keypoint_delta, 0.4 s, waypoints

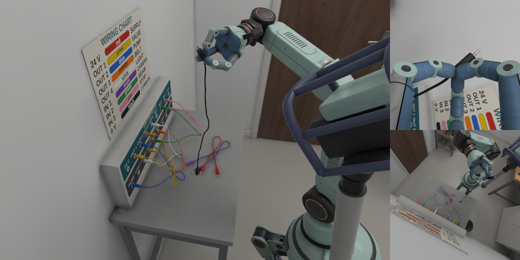R 15 272 599, -69 9 -72, -66 -50 57, 2, tips 0 -8 133, 8 4 129, -6 8 134. Base. Camera 829, -1 64 77, 100 2 0

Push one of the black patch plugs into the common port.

R500500500497498503503502497t500506496i500500500m507492493 B500500500
